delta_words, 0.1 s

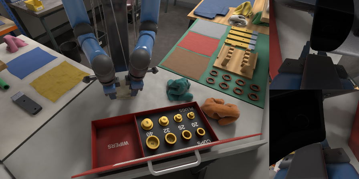R -118 555 436, 1 98 20, 20 19 -96, 34. L -19 555 451, -15 98 14, -19 -17 97, 30. Base. Camera 625, -1 77 64, 100 2 0

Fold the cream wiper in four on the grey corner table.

R left 1 up 7 away 9 tipnear 4 tipright 1 close 34 L left 1 up 8 away 9 tipnear 3 tipright 2 close 29 B500500500
